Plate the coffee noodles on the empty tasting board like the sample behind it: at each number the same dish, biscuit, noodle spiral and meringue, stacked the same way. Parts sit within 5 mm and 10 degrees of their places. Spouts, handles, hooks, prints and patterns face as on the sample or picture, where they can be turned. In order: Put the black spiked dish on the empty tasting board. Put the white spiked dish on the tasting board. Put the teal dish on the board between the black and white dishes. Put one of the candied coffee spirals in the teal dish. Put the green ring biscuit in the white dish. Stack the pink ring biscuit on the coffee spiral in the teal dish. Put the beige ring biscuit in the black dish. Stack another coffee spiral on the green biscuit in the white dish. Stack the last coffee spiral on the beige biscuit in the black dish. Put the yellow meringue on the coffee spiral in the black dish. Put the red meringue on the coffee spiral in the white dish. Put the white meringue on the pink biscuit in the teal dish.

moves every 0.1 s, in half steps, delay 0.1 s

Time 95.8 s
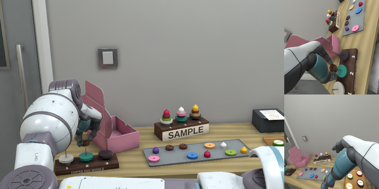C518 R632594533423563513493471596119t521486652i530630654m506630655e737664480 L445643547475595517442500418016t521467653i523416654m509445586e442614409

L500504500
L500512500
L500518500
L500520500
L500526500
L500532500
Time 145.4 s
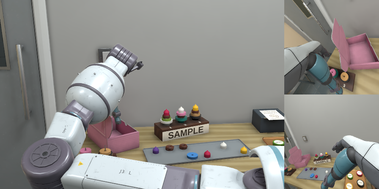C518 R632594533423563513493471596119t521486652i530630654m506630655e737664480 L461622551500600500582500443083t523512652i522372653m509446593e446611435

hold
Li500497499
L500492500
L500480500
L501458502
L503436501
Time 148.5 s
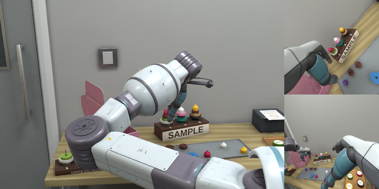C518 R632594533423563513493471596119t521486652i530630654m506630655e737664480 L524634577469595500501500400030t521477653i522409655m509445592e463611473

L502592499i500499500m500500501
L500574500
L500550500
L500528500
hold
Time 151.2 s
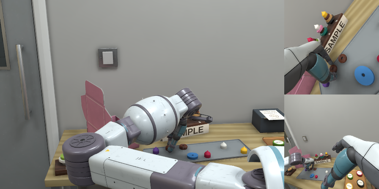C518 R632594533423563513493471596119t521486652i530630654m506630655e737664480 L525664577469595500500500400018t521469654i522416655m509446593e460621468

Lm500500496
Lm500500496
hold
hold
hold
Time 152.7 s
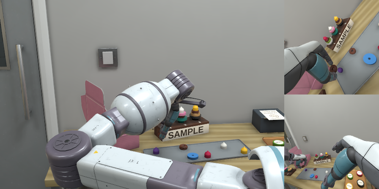C518 R632594533423563513493471596119t521486652i530630654m506630655e737664480 L515643562469595501498501400017t521469653i523417655m509445586e453615456

L441496413500504500500
L439500414500504500500
L431498422497504499500
L423500429497504499500
L413502441498504501500
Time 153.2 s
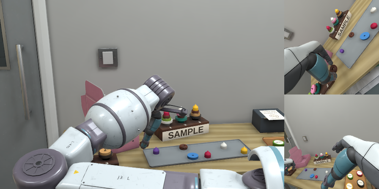C518 R632594533423563513493471596119t521486652i530630654m506630655e737664480 L497642539469595503494501400017t521469653i523417655m509445586e444613426

L405500455500504500500e493498398
L400500474499504498500
L397500488499506498500
L396502504t502495499i500504499
L397500516500504500500
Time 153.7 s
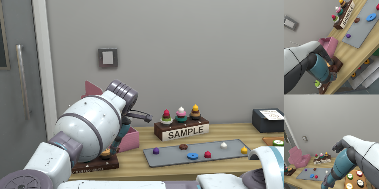C518 R632594533423563513493471596119t521486652i530630654m506630655e737664480 L471642530470595504489500401017t521469653i523417655m509445586e442612400

L399500528500504500500e500504500
L402500534501504502500e499506509
L402500536501504502500e499504520
L402502534
L412502532501504502500
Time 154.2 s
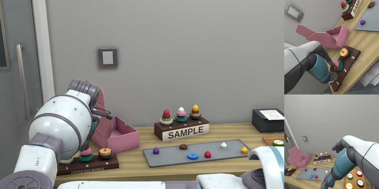C518 R632594533423563513493471596119t521486652i530630654m506630655e737664480 L443642538470595504485500401017t522468653i523417655m509445586e442612400

L427504526
L447506518
L466506513
L485504506
hold
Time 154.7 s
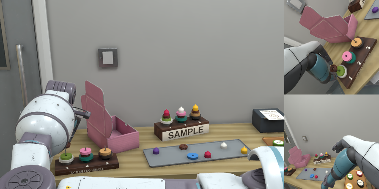C518 R632594533423563513493471596119t521486652i530630654m506630655e737664480 L428643543470595505484500401017t522468653i523417655m509445586e442612405

hold
L500500500500502500500t500495499
hold
hold
L500508500
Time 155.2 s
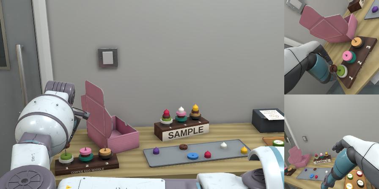C518 R632594533423563513493471596119t521486652i530630654m506630655e737664480 L428644544470595505483500402017t522468653i523417655m509445586e442612405

L500518500
L500526500
L500528500
L500528500
L500522500
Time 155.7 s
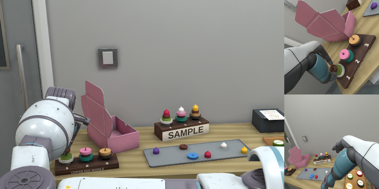C518 R632594533423563513493471596119t521486652i530630654m506630655e737664480 L427649544469595505483500401017t522468653i523417655m509445586e442612404

L502514499
hold
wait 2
Lt499498500i500502500
Lt500499500i500501500
Lt500501500i500499500
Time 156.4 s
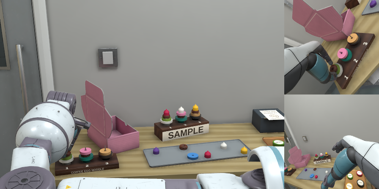C518 R632594533423563513493471596119t521486652i530630654m506630655e737664480 L428652544469595505483500402017t522469653i523416655m509445586e442612403

hold
Lt501501500i500499500
Lt501501500i500499500
Lt500505500i499495500
Lt500506500i499494500m500500503
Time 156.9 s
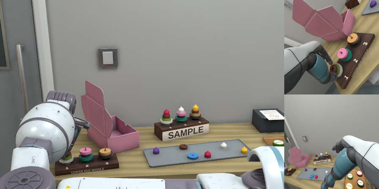C518 R632594533423563513493471596119t521486652i530630654m506630655e737664480 L428652544469595505483500402020t522471653i523414655m509445586e442612403

Lt499504500
hold
Li500500499m500500503
hold
Lm500500503
Lm500500502
L500492500m500500502
L500478500
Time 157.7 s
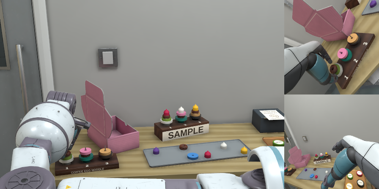C518 R632594533423563513493471596119t521486652i530630654m506630655e737664480 L428652544469595505483500402027t521475653i522409654m509446592e442612403

L514466497500502500500t500501500i500499500
L540458487500506500500e500504494
L567462479500512500500e500506483
L587472471500516500500e501502474
L598486466500518500500e501498476
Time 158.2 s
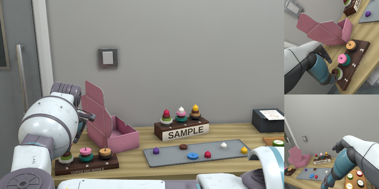C518 R632594533423563513493472596119t521486652i530630654m506630655e737664480 L436644541470595507478500402029t521476653i522408654m509446593e442612402

L602494465499520498500e501502476
L605498466499520498500
L604500469499520498500
L605502472497522499500
L608502480497522499500
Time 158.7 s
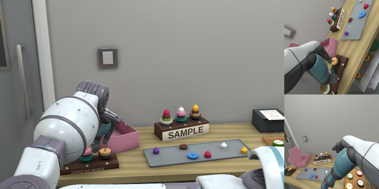C518 R632594533423563513492471596119t521486652i530630654m506630655e737664480 L463641533471595513461500408029t521476653i522408654m509446593e442612395

L609500494499522498500e498504522
L608502508499524498500e497506542
L605502522499524498500e498504563
L600500537499524498500e500502577
L596502549499524498500
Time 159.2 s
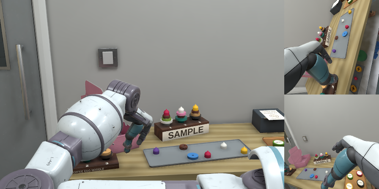C518 R632594533423563513493471596119t521486652i530630654m506630655e737664480 L493641533474595518442500418029t521476653i522408654m509446593e442612404

L588500562499522498500
L579500572499520498500
L573502577500520500500
L568504581500520500500
L567504584502520499500e528500601
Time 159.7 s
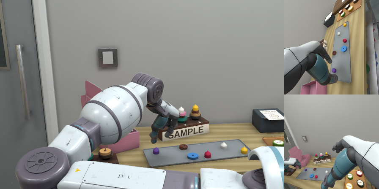C518 R632594533424563513493471596119t521486652i530630654m506630655e737664480 L516641550478595522427499432029t521476653i522408654m509446593e445614432

L567510584502520499500
L566518582502520499500
L559532574502516499500
L545544562502512499500
L528548540502510499500
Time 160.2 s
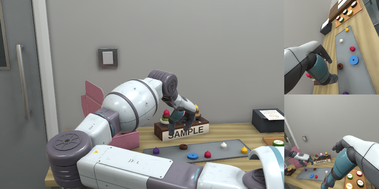C518 R632594533424563513493471596119t521486652i530630654m506630655e737664480 L534646572483595525416500446029t521476653i522408654m509446593e454615458

L513540517
L503526503
hold
hold
hold
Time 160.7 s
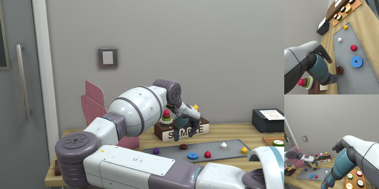C518 R632594533423563513493471596119t521486652i530630654m506630655e737664480 L538655578485595527414500450029t521476653i522408654m509446593e457619463

hold
L499512498
L499526498
L499534498
L499536498e499502496
L500530500
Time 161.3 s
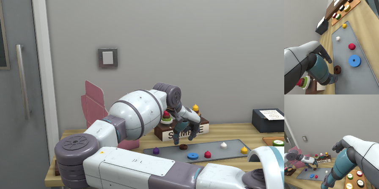C518 R632594533423563513493471596119t521486652i530630654m506630655e737664480 L538659578484595527414500450029t521476653i522408654m509446593e457620463

L500520500
L500512500
hold
hold
Lt500497500i500501500
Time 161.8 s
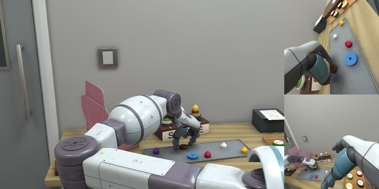C518 R632594533423563513493471596119t521486652i530630654m506630655e737664480 L538664578485595527414500450029t521476653i522408654m509446593e457620462

Lt500494500i500504500
hold
Lt500495500i500504500
Lt500496500i500504500
Lt500496500i501504500
Lt500496500i501504500
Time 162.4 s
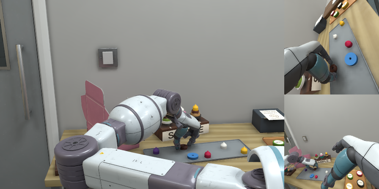C518 R632594533423563513493471596119t521486652i530630654m506630655e737664480 L538664578485595527414500450019t521469653i522413655m509446593e457620462

Lt500499500i500500501
Lt500497499i500503499m500500498
Li500503499m500500496
Lt500495499i500505499
Lm500500496
